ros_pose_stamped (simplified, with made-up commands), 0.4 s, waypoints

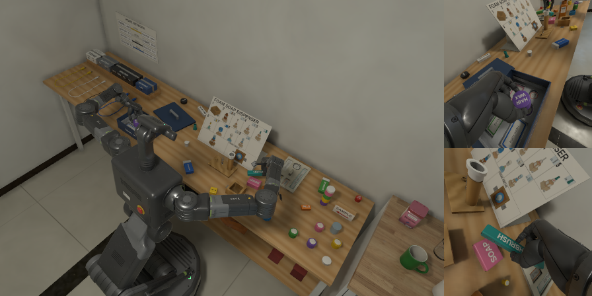R 604 -234 89, 0 0 -100, 71 71 0, 11, tips 15 29 124, 15 64 125, 7 45 63, -10 43 56, -22 41 51. L 344 558 116, -22 -31 -93, -81 58 0, 25, tips 15 -19 124, 15 -72 125, 6 -45 63, -10 -43 56, -22 -42 51. Base. Camera -477 -755 1482, 55 42 -72, 67 -74 8
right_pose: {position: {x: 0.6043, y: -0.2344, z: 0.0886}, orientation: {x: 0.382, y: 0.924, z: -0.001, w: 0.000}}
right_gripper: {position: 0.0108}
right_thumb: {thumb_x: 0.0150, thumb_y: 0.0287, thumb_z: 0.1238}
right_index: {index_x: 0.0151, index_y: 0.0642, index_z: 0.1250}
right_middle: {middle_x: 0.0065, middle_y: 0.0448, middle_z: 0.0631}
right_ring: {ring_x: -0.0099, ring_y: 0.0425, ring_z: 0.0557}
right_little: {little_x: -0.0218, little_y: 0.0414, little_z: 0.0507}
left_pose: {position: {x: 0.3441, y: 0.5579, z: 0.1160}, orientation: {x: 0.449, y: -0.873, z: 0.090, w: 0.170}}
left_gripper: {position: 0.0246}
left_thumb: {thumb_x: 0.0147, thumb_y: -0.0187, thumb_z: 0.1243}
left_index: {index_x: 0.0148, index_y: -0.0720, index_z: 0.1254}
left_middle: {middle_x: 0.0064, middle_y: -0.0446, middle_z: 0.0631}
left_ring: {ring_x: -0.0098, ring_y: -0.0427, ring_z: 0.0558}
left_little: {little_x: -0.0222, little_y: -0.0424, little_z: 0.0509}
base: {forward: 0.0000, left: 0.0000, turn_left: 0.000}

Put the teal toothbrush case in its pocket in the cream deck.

right_pose: {position: {x: 0.6045, y: -0.2342, z: 0.0886}, orientation: {x: 0.382, y: 0.924, z: -0.001, w: 0.000}}
right_gripper: {position: 0.0000}
right_thumb: {thumb_x: 0.0163, thumb_y: 0.0454, thumb_z: 0.1189}
right_index: {index_x: 0.0176, index_y: 0.0483, index_z: 0.1201}
right_middle: {middle_x: 0.0065, middle_y: 0.0449, middle_z: 0.0631}
right_ring: {ring_x: -0.0104, ring_y: 0.0420, ring_z: 0.0563}
right_little: {little_x: -0.0214, little_y: 0.0414, little_z: 0.0505}
left_pose: {position: {x: 0.3465, y: 0.5524, z: 0.0665}, orientation: {x: 0.445, y: -0.875, z: 0.089, w: 0.171}}
left_gripper: {position: 0.0091}
left_thumb: {thumb_x: 0.0161, thumb_y: -0.0362, thumb_z: 0.1213}
left_index: {index_x: 0.0171, index_y: -0.0541, index_z: 0.1213}
left_ring: {ring_x: -0.0099, ring_y: -0.0421, ring_z: 0.0563}
left_little: {little_x: -0.0219, little_y: -0.0424, little_z: 0.0509}
